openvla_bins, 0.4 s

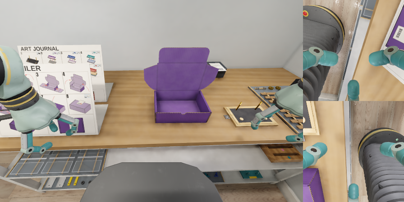R 388 79 391, 1 73 68, -47 60 -64, 85, tips 0 -51 147, 44 25 147, -44 26 146. L -290 112 378, 0 74 68, -71 -48 52, 47, tips 0 32 133, 27 -16 133, -27 -16 132. Base. Head 0 43. Camera 473, 0 -73 -68

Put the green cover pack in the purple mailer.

128 128 128 128 128 128 154 128 128 128 128 128 128 128 128 128 128 128 128 128 128 128 84 128 128 128 128 128 128 128 128 128 127 222 122 128 128
